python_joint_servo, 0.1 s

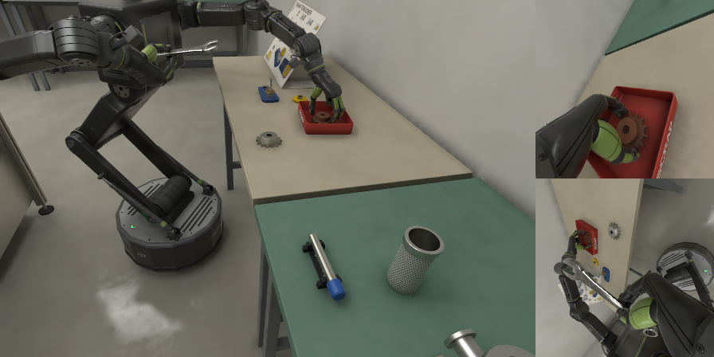R joints 84 99 -68 113 -26 75 -86, 330 -277 1103, -4 99 15, 31 15 -94, 1, tips 16 38 124, 24 54 126, 6 54 125, -10 43 55, -22 42 50. L joints 96 9 -107 53 86 -48 33, 681 27 877, -1 -1 -100, -96 28 1, 64, tips 15 -7 125, 24 -86 126, 6 -87 126, -10 -41 65, -22 -40 58. Torso joints 327. Base. Camera 793 -919 1325, -23 75 -61, 94 33 4
right.servo_j([1.459, 1.728, -1.187, 1.964, -0.449, 1.316, -1.505])
right.gripper.move(0.001)
right.move_thumb(0.016, 0.038, 0.124)
right.move_index(0.024, 0.054, 0.126)
right.move_middle(0.006, 0.054, 0.125)
right.move_ring(-0.010, 0.043, 0.055)
right.move_little(-0.022, 0.042, 0.050)
left.servo_j([1.680, 0.164, -1.870, 0.919, 1.507, -0.841, 0.580])
left.gripper.move(0.064)
left.move_thumb(0.015, -0.007, 0.125)
left.move_index(0.024, -0.086, 0.126)
left.move_middle(0.006, -0.087, 0.126)
left.move_ring(-0.010, -0.041, 0.065)
left.move_little(-0.022, -0.040, 0.058)
torso.move(0.327)
base.move(0.000, 0.000, 0.000)

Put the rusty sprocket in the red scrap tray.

right.gripper.move(0.000)
right.move_thumb(0.018, 0.051, 0.120)
right.move_index(0.021, 0.043, 0.122)
right.move_middle(0.006, 0.049, 0.122)
right.move_ring(-0.010, 0.043, 0.056)
right.move_little(-0.022, 0.042, 0.051)
left.servo_j([1.682, 0.165, -1.869, 0.920, 1.507, -0.844, 0.581])
left.move_index(0.024, -0.086, 0.125)
left.move_middle(0.006, -0.086, 0.126)
